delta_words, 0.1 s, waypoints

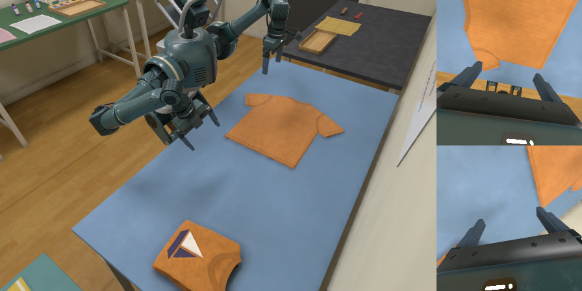R -50 650 712, 41 91 11, 72 -39 58, 110. L 219 568 1046, 0 100 0, -56 0 -83, 110. Base. Camera 1643, 0 70 71, 100 0 0

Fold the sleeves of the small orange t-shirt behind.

R right 35 up 3 away 8 tipnear 1 L right 0 B500499500
